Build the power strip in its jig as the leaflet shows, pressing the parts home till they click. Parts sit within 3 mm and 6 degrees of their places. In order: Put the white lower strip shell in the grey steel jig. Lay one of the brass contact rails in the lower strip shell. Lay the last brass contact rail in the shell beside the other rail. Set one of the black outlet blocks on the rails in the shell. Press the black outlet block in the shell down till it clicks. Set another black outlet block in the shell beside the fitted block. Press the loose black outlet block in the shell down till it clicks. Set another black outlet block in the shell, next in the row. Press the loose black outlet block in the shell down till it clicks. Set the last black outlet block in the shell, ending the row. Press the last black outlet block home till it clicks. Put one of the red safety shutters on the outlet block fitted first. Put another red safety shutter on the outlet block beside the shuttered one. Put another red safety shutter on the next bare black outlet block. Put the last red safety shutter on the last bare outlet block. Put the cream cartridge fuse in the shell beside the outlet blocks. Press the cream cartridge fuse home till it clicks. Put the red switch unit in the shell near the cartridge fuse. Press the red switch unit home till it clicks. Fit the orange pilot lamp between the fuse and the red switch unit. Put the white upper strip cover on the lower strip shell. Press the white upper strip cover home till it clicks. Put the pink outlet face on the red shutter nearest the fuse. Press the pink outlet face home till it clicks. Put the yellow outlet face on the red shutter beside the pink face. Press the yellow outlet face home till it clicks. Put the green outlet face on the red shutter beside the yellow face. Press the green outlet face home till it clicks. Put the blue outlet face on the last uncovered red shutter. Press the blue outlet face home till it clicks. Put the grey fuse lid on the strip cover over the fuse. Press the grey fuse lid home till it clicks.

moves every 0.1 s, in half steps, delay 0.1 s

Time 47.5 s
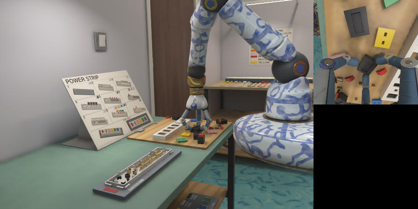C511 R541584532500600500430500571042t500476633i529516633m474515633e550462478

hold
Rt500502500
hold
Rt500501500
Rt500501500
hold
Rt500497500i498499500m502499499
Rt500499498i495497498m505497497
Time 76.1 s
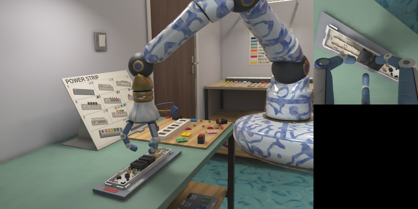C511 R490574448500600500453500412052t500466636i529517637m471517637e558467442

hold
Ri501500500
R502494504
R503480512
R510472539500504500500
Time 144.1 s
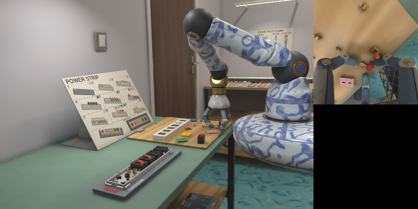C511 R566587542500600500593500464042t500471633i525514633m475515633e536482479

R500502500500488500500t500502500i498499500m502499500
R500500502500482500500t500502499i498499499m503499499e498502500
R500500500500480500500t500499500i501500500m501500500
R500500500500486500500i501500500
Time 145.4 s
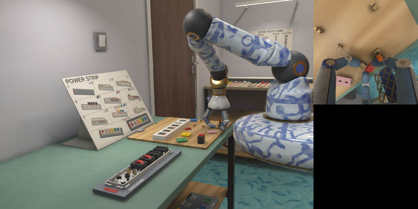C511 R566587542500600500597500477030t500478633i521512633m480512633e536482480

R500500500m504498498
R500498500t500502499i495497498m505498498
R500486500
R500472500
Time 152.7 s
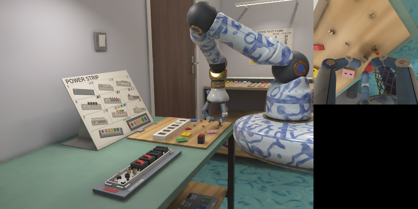C511 R564579543500600501597501475028t500480631i521510632m480510632e538477477

R470500538498534500500
R476512537498534500500
R484522531498526500500
R493526522500516500500
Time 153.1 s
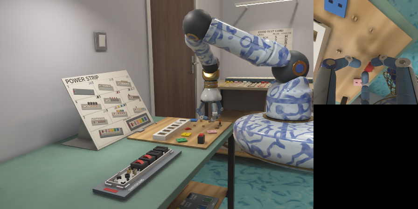C511 R559581551500600499589499455028t500480631i521510632m480510632e535482481

R497526510
R500524504
R500520502
R500512500t500498501i497501499m503500499
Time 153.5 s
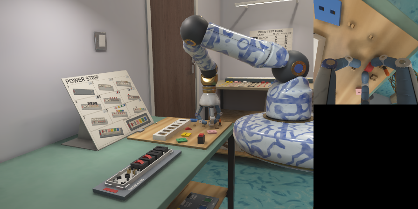C511 R558586553500600499587499451028t500480631i521510632m480510632e534486486

Rt500495501i501503500m499502500e498508498
Rt500493501i503504500m496504500
Ri504504500
hold
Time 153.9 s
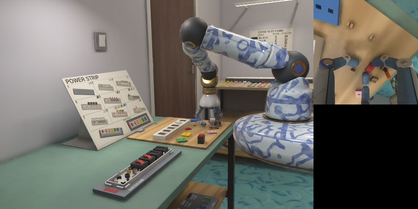C511 R558587553500600499587499451035t500474632i522513632m478513632e533488486

Ri502501500
hold
R500498500
R500486500
R500472500
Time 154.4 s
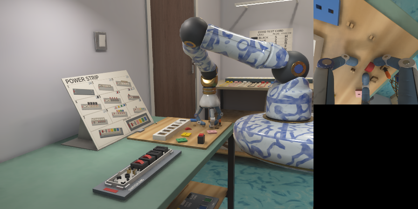C511 R558587553500600499587499451040t500472632i524514632m476514633e533488486

R500464500
R500466500
R500480500
R500492500
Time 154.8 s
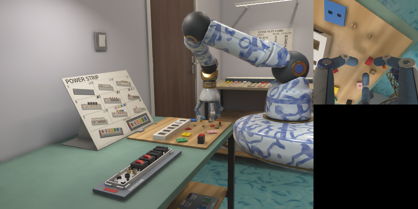C511 R558580553500600499587500451040t500472632i524514632m476514633e535484484

R500498502
hold
R500500500500498500500t500504500i498499500m502499500
R500500498500490500500t500506500i496498500m504498500
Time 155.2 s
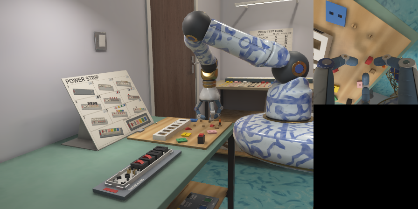C511 R558580553500600499587500451040t500472632i524514632m476514633e535483484

R500502498500478500500m504498500e500500500
R502502498500462500500t500503500i496498500m504498500
R502502496500448500500t500499500i499499500m501499500
R502502494500440502500t500500499i498498499m503498499e506486500
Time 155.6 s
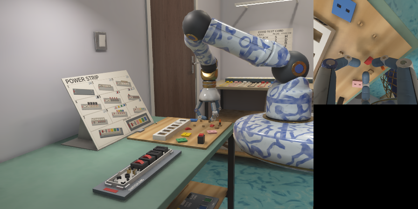C511 R558580553500600499595499470030t500478633i520512632m480512633e535482484

R500502494500436502500t500500501i499499500m502499500
R500502494500434500500t500500499m502499500
R502502494500434500500t500502499i496498499m503498498
R502502494500434500500t500501500i499500500m501500500e510484501
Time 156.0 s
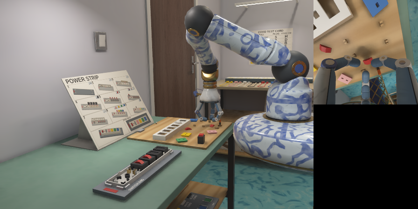C511 R558581551500600499599500517027t500478632i519511632m482510632e537479484

R500502496500434500500t500502500i498499499m503498499
R500502496502440500500t500501501i500500501m499501501
R500502496500450502500
R500500496500464502500m498501501e504492502
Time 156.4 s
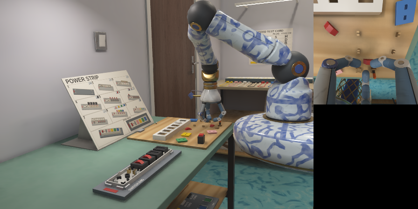C511 R558581550500600500581500559023t500480632i517510632m484510632e540475485

R500500498500476500500
hold
R502500500500496500500
hold
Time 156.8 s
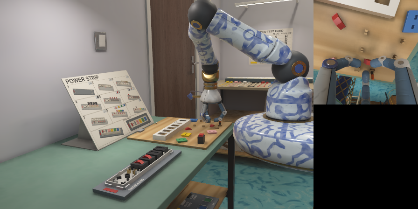C511 R558581550500600500571500570024t500480633i517510633m482510632e540474485

R500500500
hold
R500506500
R502514500
R502518500
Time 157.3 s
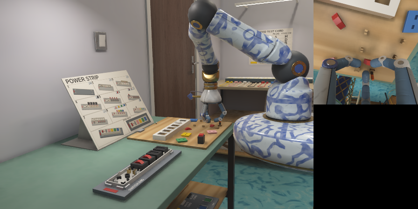C511 R558582550500600500571500570024t500480633i517510633m482510632e540474485

R500516500500500502500
R500514500
R500512500t500503500i498499500m502499500
R500506500500498500500t500502499i498499499m502499499
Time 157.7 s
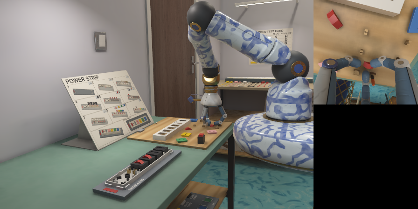C511 R559586550499600500571501571024t500480633i517510633m482510632e539475487

R500502498500494500500t500503499i496498498m504498498
R502500498500490500500t500500499i499500500m501500500
R502500500500490500500t500502499i498498499m502499499
R500500500500494500500t500500501i500500501m500500501
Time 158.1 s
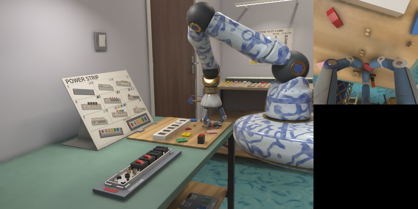C511 R559586550499600500568501573018t500482632i515509631m485509631e539476488

Rt500500501i499499500m501499500
Ri501501501m500500501
R500498500t500502501i498499501m501499501
Rt500505501i496498501m503498501
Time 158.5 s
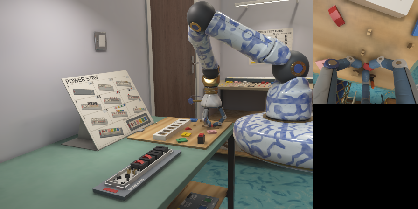C511 R559587550499600500566501575018t500483632i514508632m486509632e540475488

Rt500505500m504498500
Rt500505500i500500499m500500499
Rt500505499m500500499
Rt500505500
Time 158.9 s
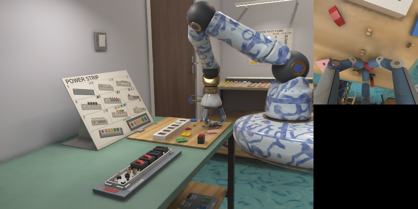C511 R559586550499600500566501575013t500488633i513507634m486508633e540475488

Rt500505500
Rt500505500
Rt500500498i497499498m503499498
Rm504498498
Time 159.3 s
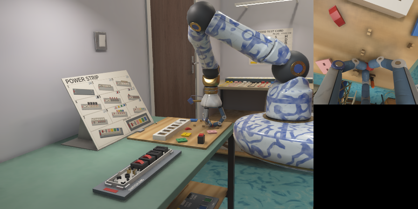C511 R559586550499600500566501575009t500494633i514508632m486508633e540475488

Rt500498499m503499498
hold
R500498500i496499498m503499498
R500488500t500501500m504499498
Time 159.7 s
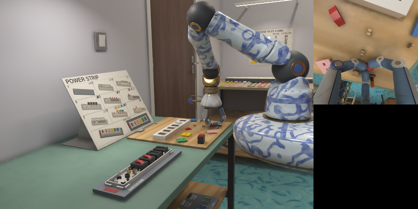C511 R559586550499600500566501575009t500493631i514507632m486507632e540475488

R500476500
R502462500
R502454500i496499498e511480477
R500456500
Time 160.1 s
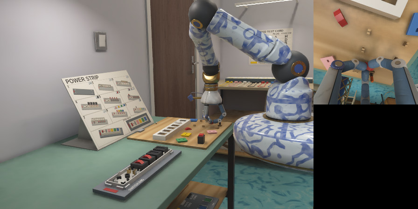C511 R559582550499600500566501575008t500494631i514507632m486506632e541472486

R500466500
R500482502
R500494500
hold
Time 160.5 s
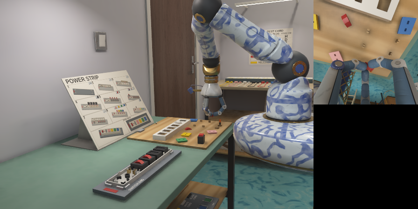C511 R559574550499600500566501575008t500494631i514507632m486506632e543469483

hold
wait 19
R498498498
R491492487
R482488471500498500500
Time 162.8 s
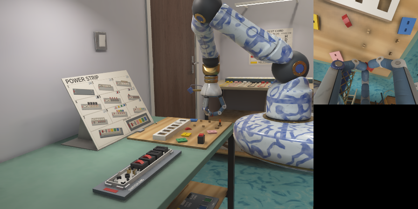C511 R558574549499600500566501575008t500494631i514507632m486506632e543469482

R465488446502486500500
R450494425502472502500e523482421
R441496410500456504500e533478418
R439498408500444506500e541476426
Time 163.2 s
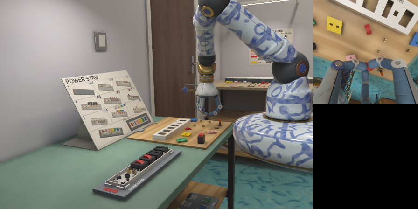C511 R550572537498600501555500584008t500494631i514507632m486506632e547466470

R440500406500440506500e544476435
R439500408500440506500e543478445
R441500408498440506500e541480454
R441500408498440506500
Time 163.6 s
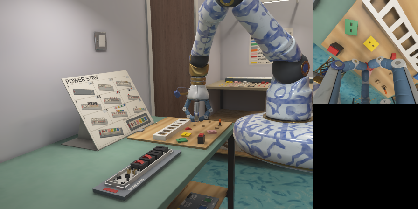C511 R537572517495600500514501599008t500494631i514507632m486506632e555461455

R439500408496438506500
R437500408496438506500
R438500406496438504500e520498475
R439498408496440504500e514504475
